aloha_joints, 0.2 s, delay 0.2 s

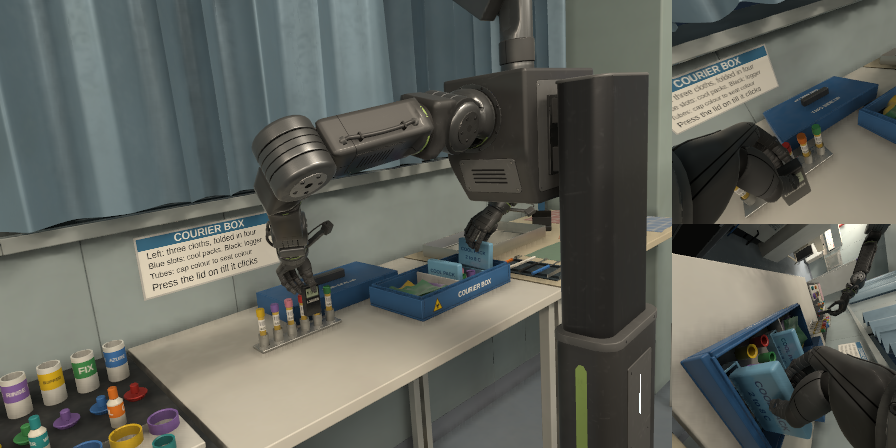R joints 25 89 -68 123 102 -19 -91, 346 -281 102, 43 -1 -90, -3 100 -2, 14, tips 13 28 104, 18 55 105, 4 54 104, -10 53 102, -24 53 92. L joints 16 88 -50 120 69 -19 35, 402 295 136, -6 -38 -92, -99 16 -1, 11, tips 13 -27 104, 18 -51 106, 3 -51 105, -10 -50 102, -23 -47 92. Torso joints 808. Base. Camera -464 921 473, 76 -63 -19, -65 -75 -10
[0.279, 1.533, -0.877, 2.092, 1.201, -0.336, 0.606, 0.14, 0.013, -0.027, 0.104, 0.018, -0.051, 0.106, 0.003, -0.051, 0.105, -0.010, -0.050, 0.102, -0.023, -0.047, 0.092, 0.439, 1.551, -1.186, 2.155, 1.777, -0.333, -1.591, 0.18, 0.013, 0.028, 0.104, 0.018, 0.055, 0.105, 0.004, 0.054, 0.104, -0.010, 0.053, 0.102, -0.024, 0.053, 0.092, 0.808, 0.000, 0.000, 0.000]

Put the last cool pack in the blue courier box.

[0.279, 1.533, -0.877, 2.092, 1.202, -0.336, 0.606, 0.00, 0.014, -0.045, 0.098, 0.018, -0.040, 0.102, 0.003, -0.047, 0.103, -0.010, -0.047, 0.101, -0.023, -0.047, 0.092, 0.431, 1.518, -1.189, 2.112, 1.817, -0.352, -1.639, 0.00, 0.015, 0.054, 0.091, 0.017, 0.039, 0.099, 0.004, 0.048, 0.101, -0.010, 0.047, 0.101, -0.024, 0.053, 0.092, 0.808, 0.000, 0.000, 0.000]
